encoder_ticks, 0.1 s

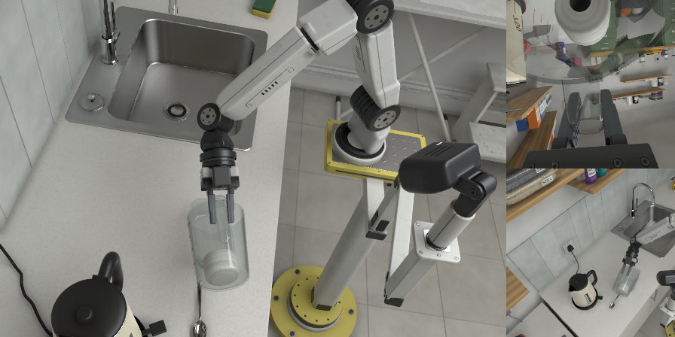R joints -30 19 114 79 62 -127, 414 360 1147, -23 86 -45, -97 -26 1, 22. Camera 404 868 1941, -3 -62 -78, -99 -11 13
1712,2267,3350,2943,2749,603,22

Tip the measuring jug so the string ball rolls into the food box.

1728,2278,3364,2982,2787,556,0
